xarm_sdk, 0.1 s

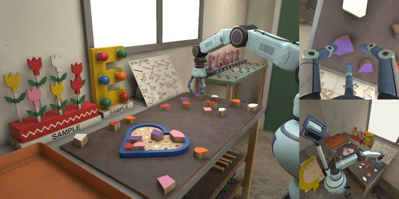R 614 -290 69, 0 1 -100, 0 100 1, 63, tips 0 -39 147, 34 20 147, -34 20 147. Base. Camera -68 1018 481, 61 -73 -31, -77 -64 -2
arm.set_servo_cartesian([614.1, -289.7, 69.5, 179.6, 0.2, -179.8])
arm.set_gripper_position(374)
arm.move_thumb(0.0, -39.3, 146.9)
arm.move_index(34.1, 19.7, 146.6)
arm.move_middle(-34.0, 19.6, 146.7)
base.move(0.0, 0.0, 0.0)

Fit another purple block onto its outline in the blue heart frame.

arm.set_servo_cartesian([614.2, -291.0, 69.1, 179.6, 0.2, -179.8])
arm.set_gripper_position(375)
arm.move_thumb(0.0, -39.5, 146.9)
arm.move_index(34.2, 19.7, 146.6)
arm.move_middle(-33.8, 20.0, 146.7)
base.move(0.0, -12.1, 0.0)
